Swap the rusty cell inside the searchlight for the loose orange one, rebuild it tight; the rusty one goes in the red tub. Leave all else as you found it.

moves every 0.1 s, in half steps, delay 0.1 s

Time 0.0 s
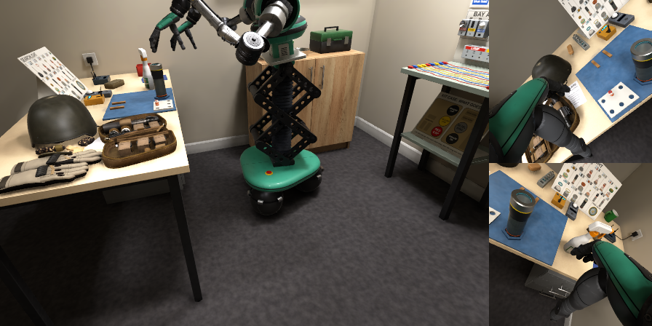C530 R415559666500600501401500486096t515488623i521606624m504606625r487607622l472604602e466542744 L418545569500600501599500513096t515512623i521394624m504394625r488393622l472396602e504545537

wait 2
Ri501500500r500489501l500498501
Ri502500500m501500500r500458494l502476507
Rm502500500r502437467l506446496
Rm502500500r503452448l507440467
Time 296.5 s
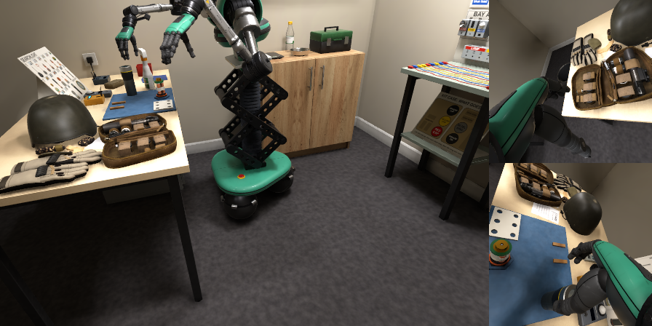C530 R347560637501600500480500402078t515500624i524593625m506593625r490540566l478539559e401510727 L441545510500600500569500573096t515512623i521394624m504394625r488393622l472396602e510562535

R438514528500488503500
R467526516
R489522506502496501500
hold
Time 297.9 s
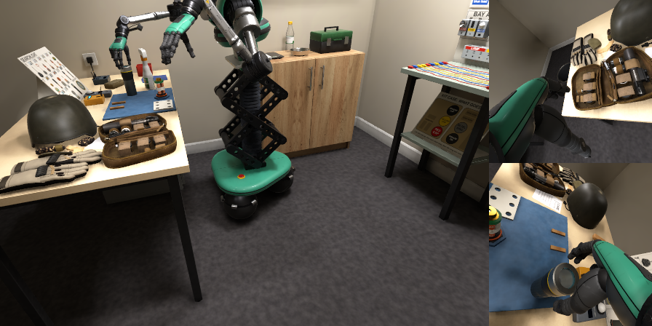C530 R339575640500600500487500401078t515500624i524593625m506593625r490540566l478539559e399519721 L441545510500600500569500573096t515512623i521394624m504394625r488393622l472396602e510561535

R502532501
R500512500
hold
Rt500504500i500497500m500497500
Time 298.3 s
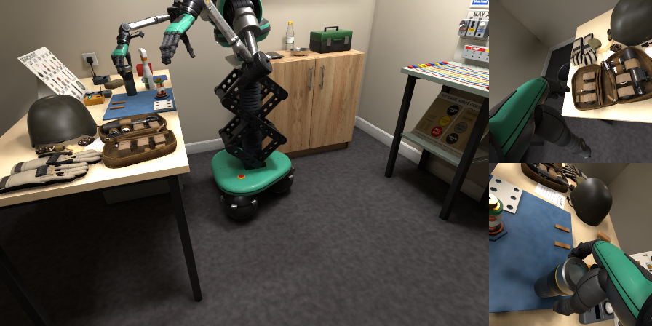C530 R339581640500600500487500401078t515500624i524593625m506593625r490540566l478539559e399520721 L441545510500600500569500573096t515512623i521394624m504394625r488393622l472396602e510562535

Rt500506500i500495500m500495500
Rt500506500i500495500m500495500
Rt500506500i500495500m500495500
Rt500506500i500495500m500495500
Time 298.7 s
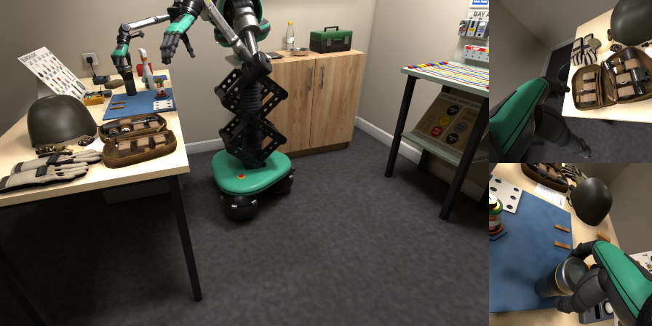C530 R339581640500600500486500401065t515507624i524587625m506587625r490540566l478539559e399520721 L441545510500600500569500573096t515512623i521394624m504394625r488393622l472396602e510562535

Rt500505500i500495500m500495500
Rt500505500i500495500m500495500
Rt500504500i500495500m500495500
Rt500504500i501500500m501500500
Rt500506500i500498500m500498499r500500499
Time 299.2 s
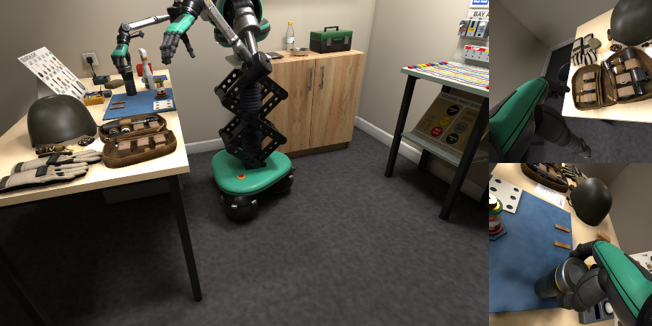C530 R339581640500600500486500401055t515513624i524583625m506583625r490540566l478539559e399520721 L441545510500600500569500573096t515512623i521394624m504394625r488393622l472396602e510562535

Rt501512499i499494500m500494499r500500497l501501498
Rt501517498i499491499m500490498
Ri499491499r500500497l501501497
Rt501517498i499490499m500490498r500500497
Rr500500497l500500498
Rr500500497l500500498
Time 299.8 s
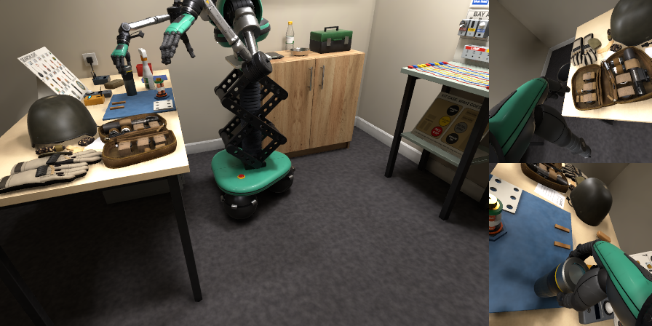C530 R339581640500600500486500401053t515514624i524581625m506582625r490540562l479540556e399520721 L441545510500600500569500573096t515512623i521394624m504394625r488393622l472396602e510562535

hold
Rr500501497l500501498
R502482501500492500500
R502454501500480500500r500501498l500501498
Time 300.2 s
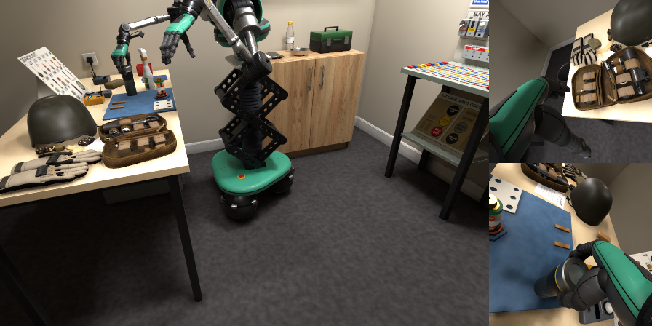C530 R339580641500600500488500401053t515513624i524581625m506581625r490541558l478541553e399520721 L441545510500600500569500573096t515512623i521394624m504394625r488393622l472396602e510562535

R500418500499460502500
R500388497499438502500
R508380494500424500500t502518497r500501499l500501499
R519380490500418500500e484450400
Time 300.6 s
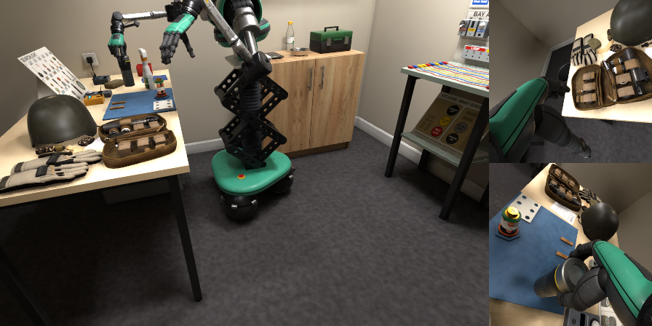C530 R339562641500600500525500403053t515513624i524581625m506581625r490542557l478542552e397515712 L441545510500600499569500573096t515512623i521394624m504394625r488393622l472396602e510562535

R544402480500416500500e491454407
R573432466500416500500e499468432
R598466456503416500500e500486452
R606484452503416500500e502494462
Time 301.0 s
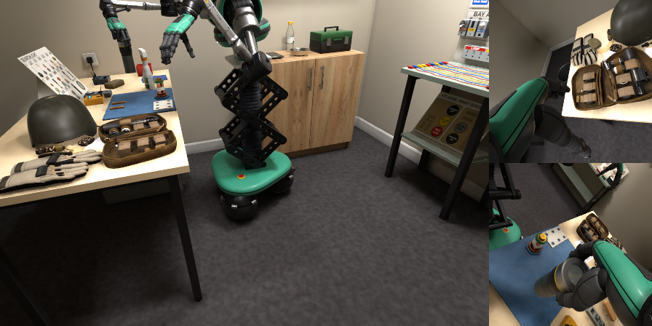C530 R351548635500600499574500433052t516513624i524581625m506581625r490542556l478542551e396509698 L441545510501600500569500573096t515512623i521394624m504394625r488393622l472396602e510562535

R607492451500416500500e502496462
R609496449500416500500e503496457
R609498449501418498500e505498451
R607498451503418500500e508494448
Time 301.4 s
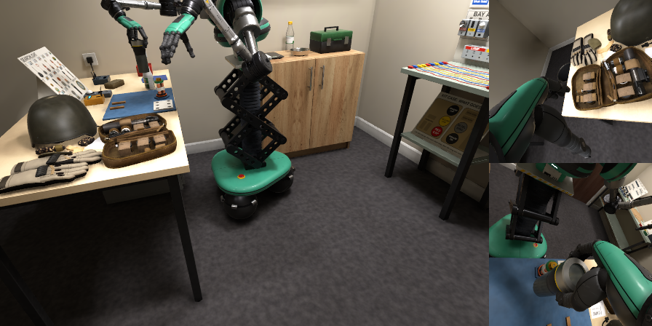C530 R372548625499600499599500484052t516513624i524581625m506581625r490542556l478542551e396508690 L441545510501600500569500573096t515512623i521394624m504394625r488393622l472396602e510561535

R589504459501428498500t500518497r499501499e510488453
R561516473500448500500e506490466
R529520488500472500500e503498479
R511512496e501502490
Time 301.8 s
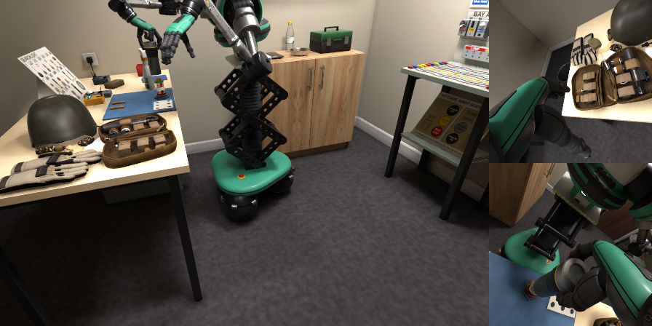C530 R385551619499600500598501522052t515513624i524581625m506581625r490543556l478542551e397507683 L441545509500600500569500573096t515512623i521394624m504394625r488393622l472396602e510561535

Re501498498
R502496501
hold
hold
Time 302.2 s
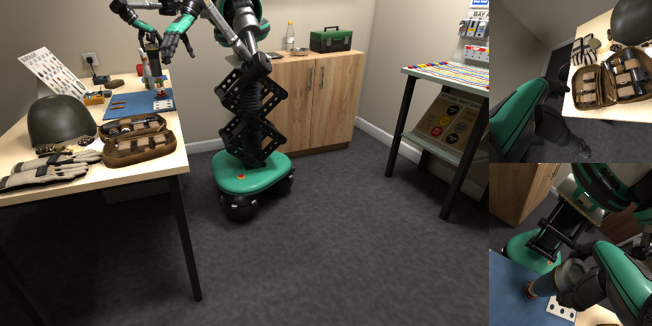C530 R385551619500600500597500523052t515513624i524581625m506581625r490543556l478542551e397507683 L441545510500600500569500573096t515512623i521394624m504394625r488393622l472396602e510561535

R504506501498500499500
R506518502
R505524504
R502520501
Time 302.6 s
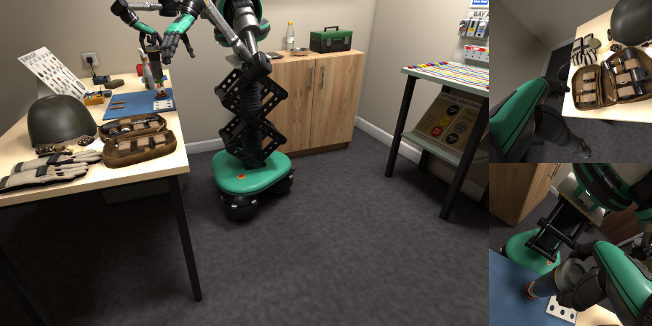C530 R386555619500600499597500523052t515513624i524581625m506581625r490543556l478542551e397509684 L441545510500600500569500573096t515512623i521394624m504394625r488393622l472396602e510562535

R500516500
R500514500
R502512501
R502510501
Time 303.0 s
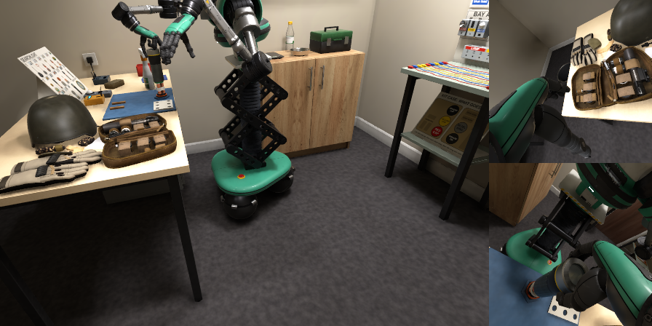C530 R386559619500600499597500523052t515513624i524581625m506581625r490543556l478542551e397511684 L441545510500600500569500573096t515512623i521394624m504394625r488393622l472396602e510561535

R502504501
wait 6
R503496500
hold
hold
hold
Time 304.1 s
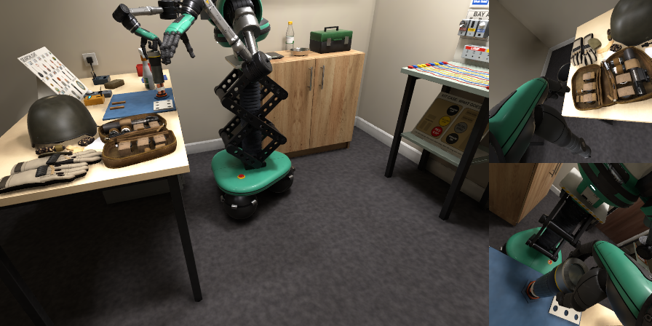C530 R386560619500600499597500523052t515513624i524581625m506581625r490543556l478542551e397512684 L441545510500600500569500573096t515512623i521394624m504394625r488393622l472396602e510561535

R500508500t499518497
R500520500
R502528501e500508500
R502526501e500506503
R502526501e500508500
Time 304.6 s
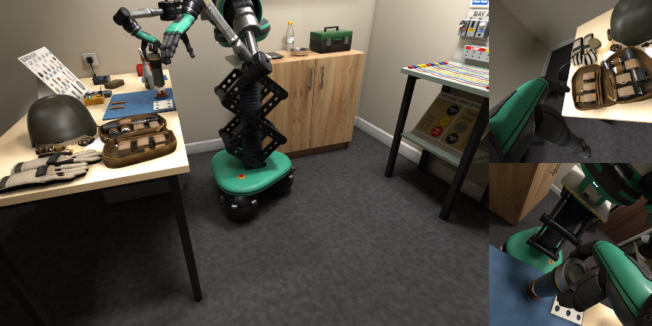C530 R386565619500600499597500522052t514513624i524581625m506581625r490543556l478542551e397513684 L441545510500600500569500573096t515512623i521394624m504394625r488393622l472396602e510561535

R500528500e500514500
R501526498e502514501
R501526498t502518497e502514501
R502522501e500510500
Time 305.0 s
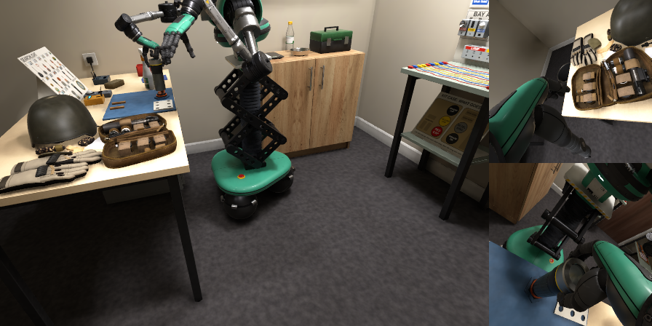C530 R386571619500600499597500522052t514513624i524581625m506581625r490543556l478542551e397516684 L441545510501600500569500573096t515512623i521394624m504394625r488393622l472396602e510561535

R502520501e500508500
R502510501e500504500
hold
hold
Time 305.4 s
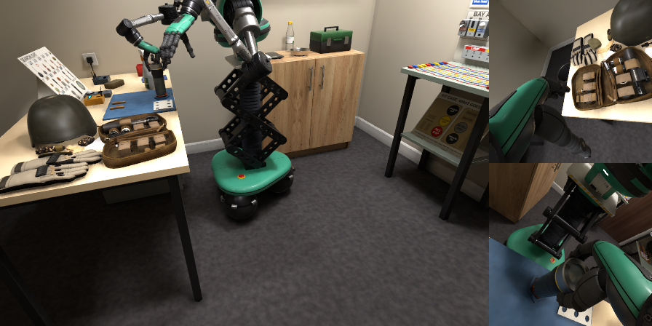C530 R386575619500600499597500523052t515513624i524581625m506581625r490543556l478542551e397518684 L441545510500600500569500573096t515512623i521394624m504394625r488393622l472396602e510561535

hold
hold
R500498500500542500500
R499498502501586498500e491504574
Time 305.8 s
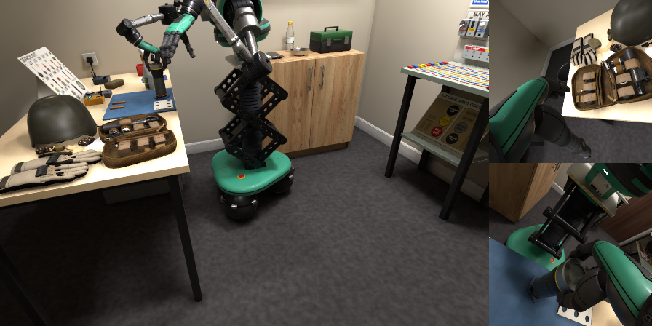C530 R386575618500600499599500514052t515513624i524580625m506581625r490543556l478542551e396518686 L441545509500600500569500573096t515512623i521394624m504394625r488393622l472396602e510562535

R499498504501612498500
R502496504501614498500e499498611
R503496503498614499500
R503496503498614499500e514484608
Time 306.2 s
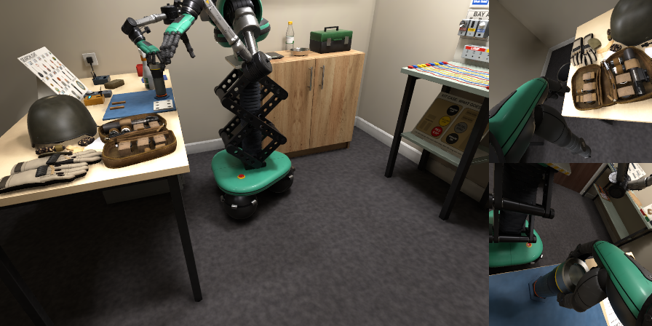C530 R386575619500600501581500441052t514513624i524581625m506581625r490543556l478542551e396518706 L441545510500600500569500573096t515512623i521394624m504394625r488393622l472396602e510562535

R503496503498614499500
R503496500499612502500t503518498m500491499e520456577
R503496500497600500500e519440554
R503496500497586500500
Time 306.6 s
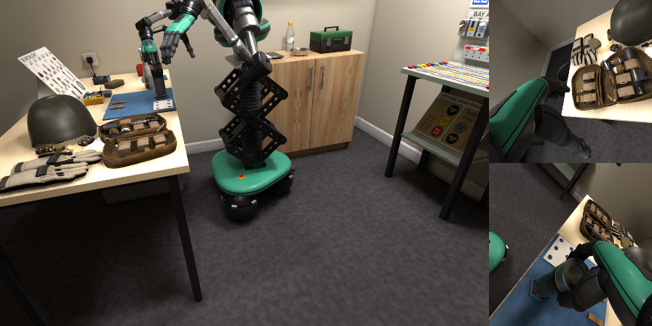C530 R387575619500600501519501402052t514514624i524581625m506582625r490543556l478542551e400510721 L441545510500600500569500573096t515512623i521394624m504394625r488393622l472396602e510561535

R503496500498578499500
R504498498500574500500
R504498498500572500500e501492498
R504498498500574500500e494534498
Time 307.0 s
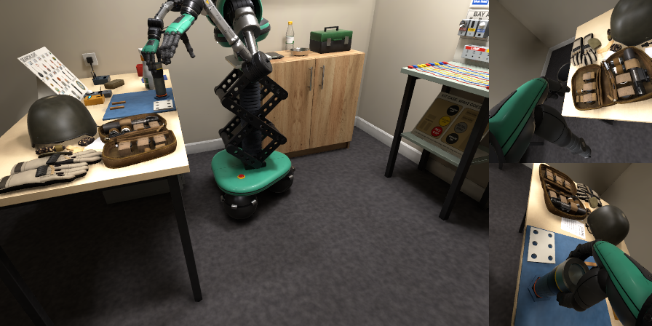C530 R387575618500600500468500405052t514514624i524581625m506582626r490543556l478542551e401502723 L441545510500600500569500573096t515512623i521394624m504394625r488393622l472396602e510561535

R501498498500586500500
R501500498500598500500
R501498496500608500500
R501498496501612498500e480504405
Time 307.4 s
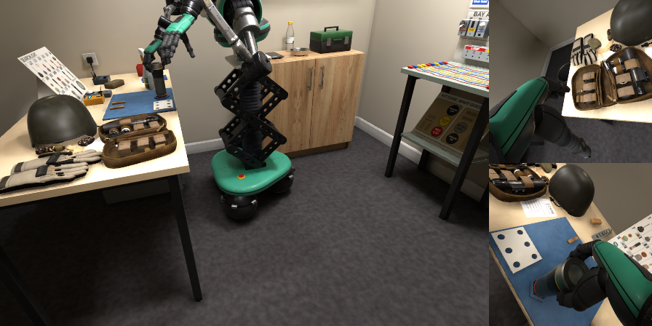C530 R387575618501600499417500444052t515514624i524581625m506582626r490543556l478542551e398508716 L441545510500600500569500573096t515512623i521394624m504394625r488393622l472396602e510562535

R501500496503614500500
R501500496503614500500e490500384
R501500496503614500500
R500500497503614500500e505498395
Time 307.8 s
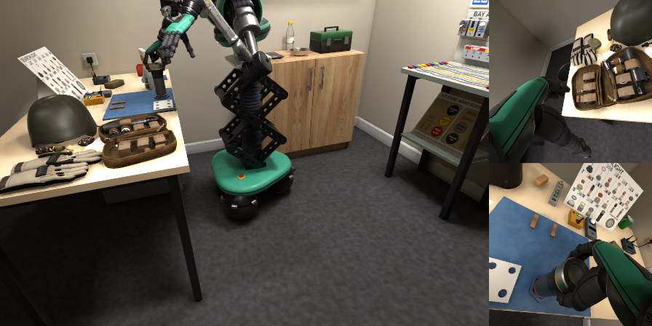C530 R386575618500600499402500519052t515514624i524581625m506582626r490543556l478542551e396509696 L441545510500600500569500573096t515512623i521394624m504394625r488393622l472396602e510561535

R501500498501614498500t503518497e512490401
R500500497501614498500e518476410
R500500497501612498500e524468415
R500502497501610498500t502515498i498491499m500492499e529458424
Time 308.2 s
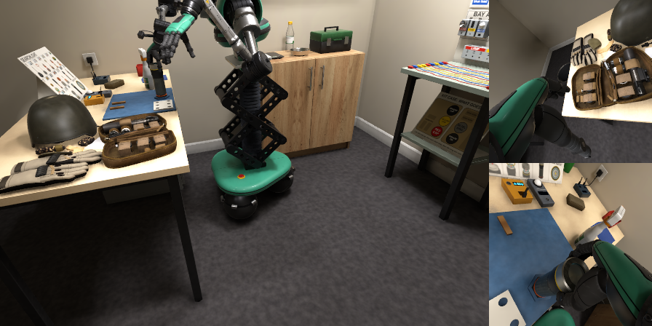C530 R386575618500600500443500582052t515514624i524581625m506582626r490543556l478542551e399505678 L441545510501600499569500573096t515512623i521394624m504394625r488393622l472396602e510562535

R500500497500580500500t501506500i499496500m500497500e523468446
R500498497500540500500t499500500i501500500m500501500
R501496498t500499500i500501500
R500494500498502499500t500498500i500501500m500501500
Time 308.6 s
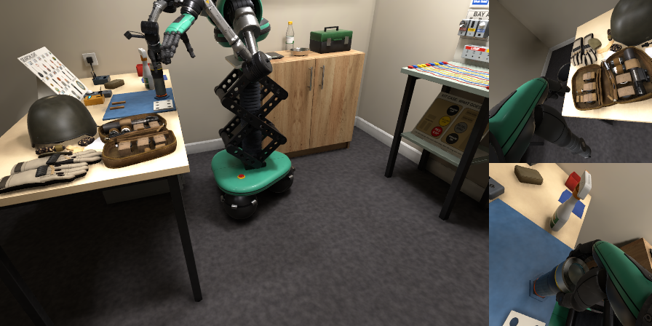C530 R386575617500600500476500597056t515513624i525583625m506584626r490543556l478542551e402501671 L441545510500600500569500573096t515512623i521394624m504394625r488393622l472396602e510562535

R500492500t500497500i499502500m500501500
Rt500495500i500504500m500504500r500500501
Rt500494500i500505500m500505500r500499502l500500503
Rt500496500i500503500r500498506l500499504
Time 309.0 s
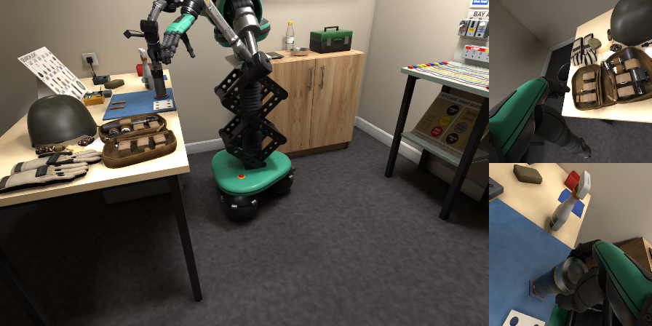C530 R386574617500600500477500597065t515508625i524588625m506588626r490542557l478542552e402501672 L441545510500600500569500573096t515512623i521394624m504394625r488393622l472396602e510562535

Ri499500500m500500499r500499504l501497506
Rr501497504l501498503
Rm500498500r501498503l500500502
Ri500499500r500499503l500500502
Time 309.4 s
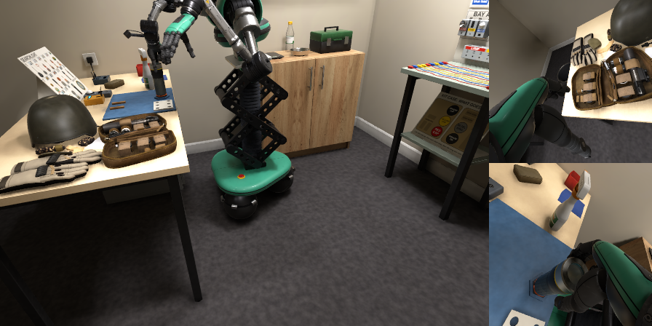C530 R386574617500600500477500597067t515506624i523588625m506588625r490539563l478540557e402501672 L441545510500600500569500573096t515512623i521394624m504394625r488393622l472396602e510562535

hold
R499500502r500501502l501499502
hold
hold
hold
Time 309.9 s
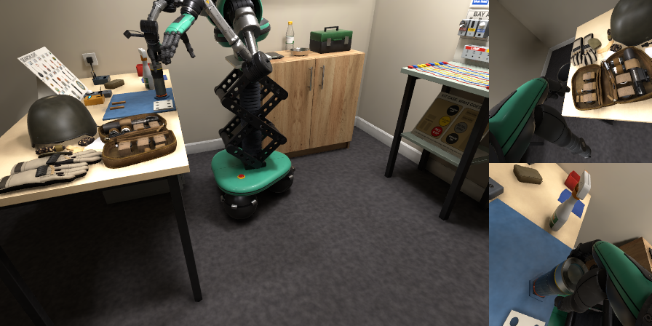C530 R385574617500600500477500597066t515506624i523587625m506587626r490540565l479539559e402501672 L441545510500600500569500573096t515512623i521394624m504394625r488393622l472396602e510562535

R501500498500456500500
R503500500500412500500e498462533
R506498500499386502500
R504496501500384503500
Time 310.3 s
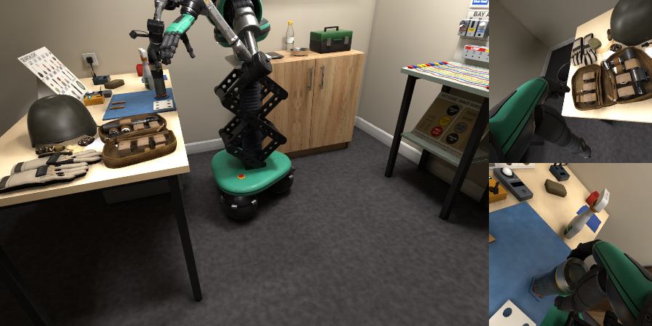C530 R386574617500600500434501575066t515506624i523587625m506587626r490540565l479539559e401495677 L441545510500600500569500573096t515512623i521394624m504394625r488393622l472396602e510562535

R504498501500384503500e495464573
R503500503500386500500
R503498503500386500500e497478594
R502498504500384500500
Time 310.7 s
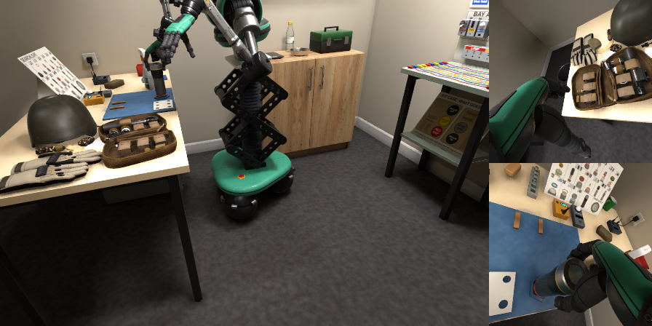C530 R386574617500600500400500505066t515506624i523587625m506587626r490540565l479539559e400490693 L441545510500600500569500573096t515512623i521394624m504394625r488393622l472396602e510562535

R502498504499384502500e506492609
R500500506497386500500
R500498503497394500500e514500581
R499500504498402499500e516490554
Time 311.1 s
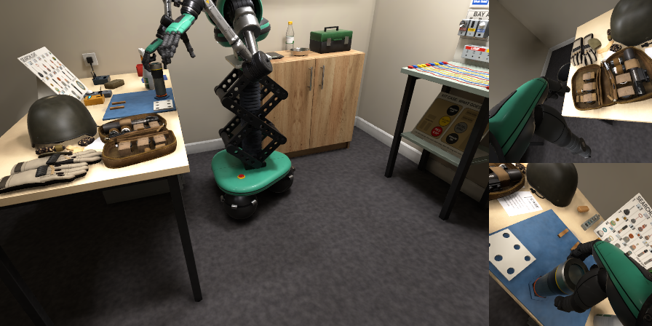C530 R387574618500600501426500432066t515506624i523587625m506587626r490540565l479539559e402489712 L441545510500600500569500573096t515512623i521394624m504394625r488393622l472396602e510561535

R497498503498414499500e516478527
R496496502497428500500
R494496500497438500500e497522519
R496500502500440500500e485566535
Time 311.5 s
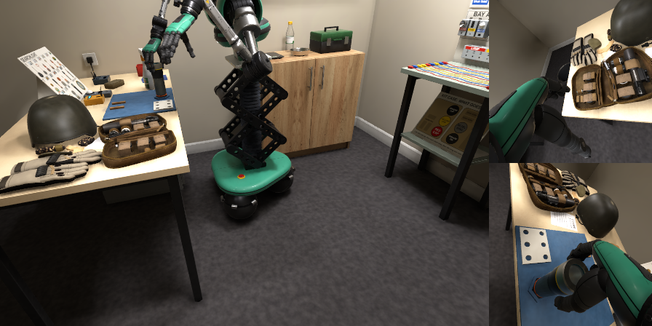C530 R387574619500600500471500404066t515506624i523587625m506587626r490540565l479539559e404488717 L441545510500600500569500573096t515512623i521394624m504394625r488393622l472396602e510561535

R496500502500434500500e479598532
R495500503500426500500
R497500503500418500500
R499500502500404500500
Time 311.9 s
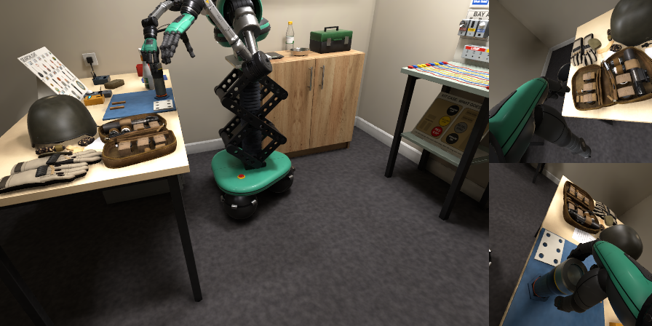C530 R386574619500600501520501402066t515506624i523587625m506587626r490540565l479539559e400505720 L441545510500600500569500573096t515512623i521394624m504394625r488393622l472396602e510561535

R499500502499392502500e479554442
R497502500500384500500
R498500499500382500500e483522395
R498500496500382500500
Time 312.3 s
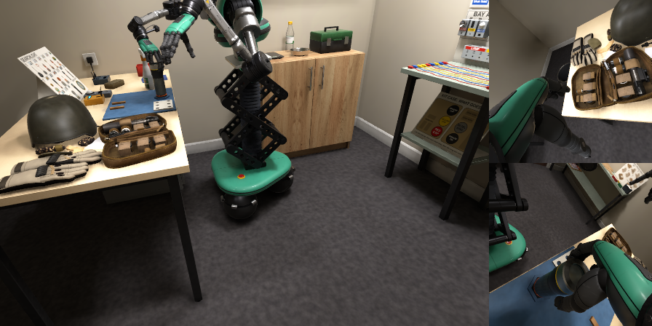C530 R386574619500600500583500444066t515506624i523587625m506587626r490540565l479539559e396514705 L441545510500600499569500573096t515512623i521394624m504394625r488393622l472396602e510562535

R497500497502384501500e501504384
R498502499503384503500
R497500497502384504500t500502500i500498500m500498500e516490391
R498500496502382504500t500505500i500495500m500495500
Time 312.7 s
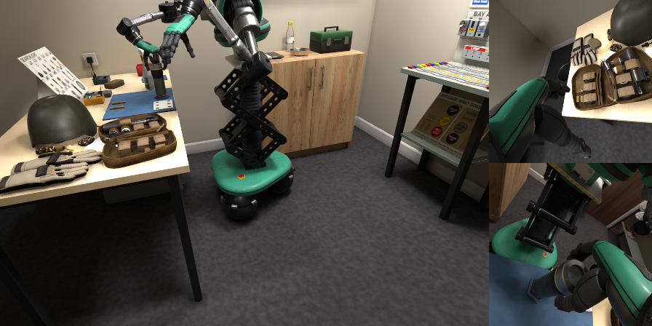C530 R386574619501600499598499521065t515506624i523587625m506587626r490540565l479539559e397515684 L441545510500600500569500573096t515512623i521394624m504394625r488393622l472396602e510561535

R497500495502388504500
R498504496503424503500t500504500i500495500m500495500
R497508500t500504500i500495500m500495500
R496508502t500504500i501500500m500498500
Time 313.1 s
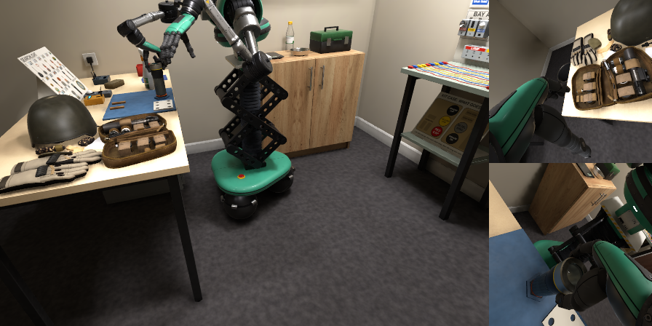C530 R386574618502600499573499568055t515511625i524582625m506581626r490540565l479539559e400515673 L441545510500600500569500573096t515512623i521394624m504394625r488393622l472396602e510561535

R496506502502502504500t500502500i500499500
R497502500t501508500i499496500m500495499r500501499l500500499
R497500500500508503500t501514498i499492499m500491498r500500497l500500497e499492502
R499500502500542500500t501516498i499491499m500490498l501500497
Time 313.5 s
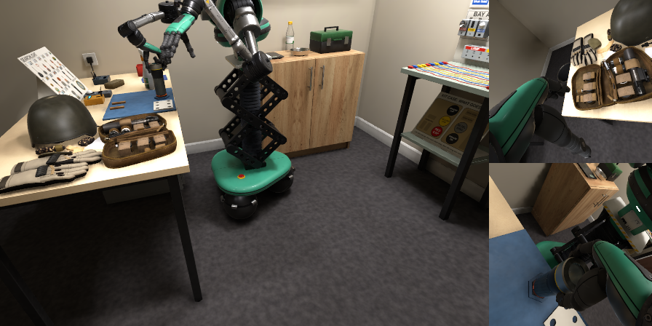C530 R385575618500600500575500566053t515513625i524582625m506582625r490540564l479539558e400514673 L441545510500600500569500573096t515512623i521394624m504394625r488393622l472396602e510561535

R499500504500584500500t501517498i499490499m500489498r500500497
R500500506500610500500r500500497l501501498e478508579
R500500506500616500500t502517498l500500498
R500498506498616499500r499500497l500500498e484498609
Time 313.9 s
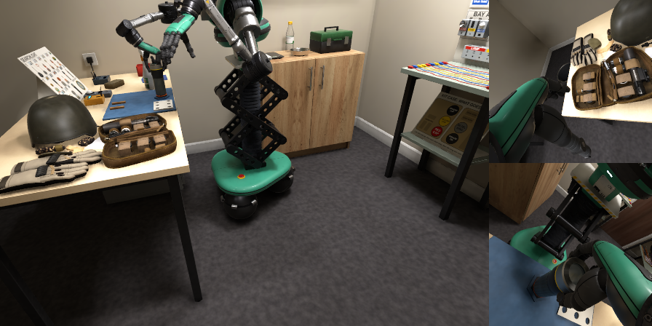C530 R386575618499600500600501507052t514513624i524580625m505581625r491540561l479540555e396516686 L441545510500600500569500573096t515512623i521394624m504394625r488393622l472396602e510562535

R502498504498616499500
R502498504498618499500r500501497l500501498e502490616
R503500503498618499500
R502498504498616499500e516472600
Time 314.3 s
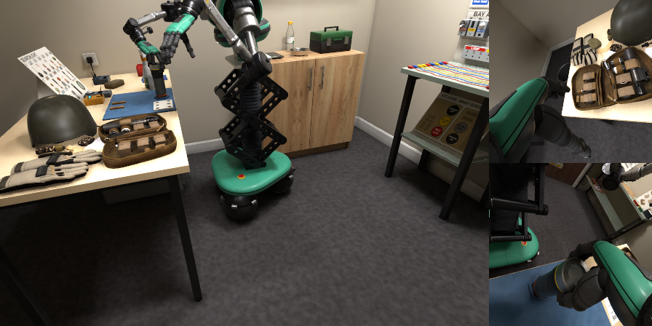C530 R386575619499600501574501433052t514513625i524581625m505581625r490541558l479540553e396514708 L441545510500600500569500573096t515512623i521394624m504394625r488393622l472396602e510561535

R503498503498614499500m501490498r499501499l500501498
R504498501498604499500e521440558
R506500500498590499500e519424530
R503500500498580499500t503517497r500501499
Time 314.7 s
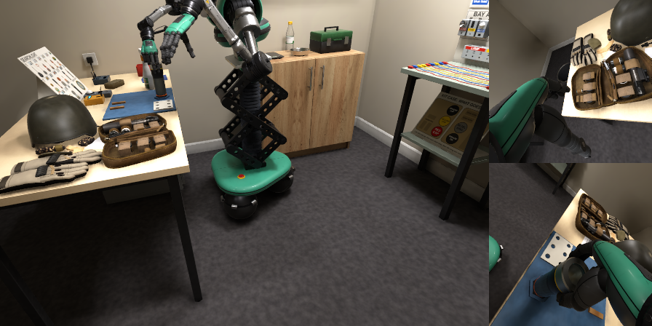C530 R386575619500600501513501401052t514513625i524581625m506581625r490542557l478541551e400503720 L441545510500600500569500573096t515512623i521394624m504394625r488393622l472396602e510562535

R503498500498572499500
R506498500500566500500e515432483
R506500500500564500500e505474491
R506500500500570500500e490530502
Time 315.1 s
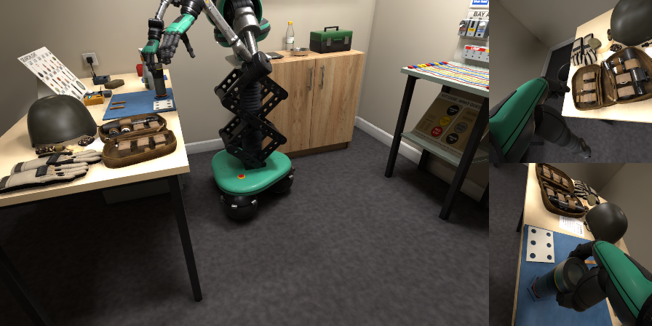C530 R387575619500600500466500406052t515513624i524581625m506581625r490542556l478541551e402492718 L441545510500600500569500573096t515512623i521394624m504394625r488393622l472396602e510561535

R504500498500588500500e481562497
R501500498500604500500
R501500496500612500500
R502500494501616498500e481502406
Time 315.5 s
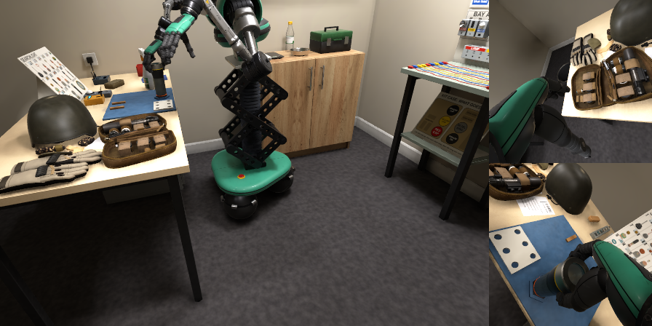C530 R386575618500600500415500447052t516513624i524581625m506581625r490542556l478541551e399501713 L441545510501600499569500573096t515512623i521394624m504394625r488393622l472396602e510562535

R502500494501616498500
R504500495500616500500e495500384
R501500496502616501500e501504389
R501500496503616500500
